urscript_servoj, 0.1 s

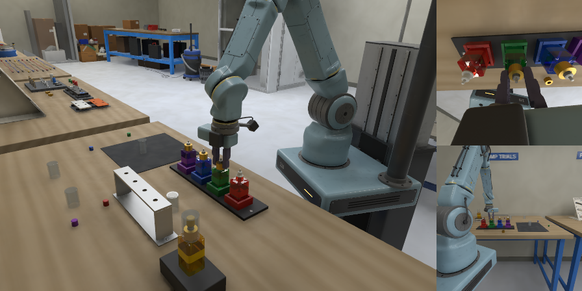R joints -5 25 18 123 -24 40 -13, 445 135 94, 0 -1 -100, 57 -82 0, 22. Torso joints 518. Base. Camera 637 818 448, -23 -89 -40, -97 24 2
servoj([-0.0912, 0.4319, 0.3087, 2.1434, -0.4171, 0.6972, -0.2183])
rq_move(178)
set_torso([0.518])
set_base([0.000, 0.000, 0.0000])

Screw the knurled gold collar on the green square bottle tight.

servoj([-0.1991, 0.4338, 0.1737, 2.1226, -0.3131, 0.6966, 0.1870])
rq_move(212)
